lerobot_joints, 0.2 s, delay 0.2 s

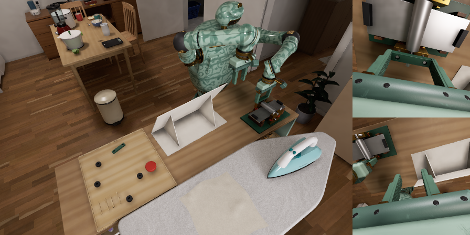R joints 154 34 -120 81 -93 124 -4, 509 -233 329, 0 0 -100, 1 -100 0, 42. L joints 118 7 -101 82 -105 101 43, 514 -13 112, 0 0 -100, 3 -100 0, 79. Torso joints 239. Base. Camera 1049 -842 889, -62 31 -72, 50 86 -6
{"right_j1.pos": 153.7, "right_j2.pos": 33.9, "right_j3.pos": -119.8, "right_j4.pos": 81.1, "right_j5.pos": -93.3, "right_j6.pos": 124.0, "right_j7.pos": -4.3, "right_grip.pos": 38, "left_j1.pos": 117.7, "left_j2.pos": 7.3, "left_j3.pos": -100.8, "left_j4.pos": 82.1, "left_j5.pos": -104.8, "left_j6.pos": 100.5, "left_j7.pos": 43.1, "left_grip.pos": 72, "t1.pos": 238.5, "forward.pos": 0.0, "left.pos": 0.0, "turn_left.pos": 0.0}

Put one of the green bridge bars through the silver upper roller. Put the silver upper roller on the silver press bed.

{"right_j1.pos": 153.7, "right_j2.pos": 33.9, "right_j3.pos": -119.8, "right_j4.pos": 81.1, "right_j5.pos": -93.3, "right_j6.pos": 124.0, "right_j7.pos": -4.3, "right_grip.pos": 38, "left_j1.pos": 116.6, "left_j2.pos": 7.2, "left_j3.pos": -101.2, "left_j4.pos": 82.3, "left_j5.pos": -105.4, "left_j6.pos": 99.5, "left_j7.pos": 43.8, "left_grip.pos": 63, "t1.pos": 238.6, "forward.pos": 0.0, "left.pos": 0.0, "turn_left.pos": 0.0}
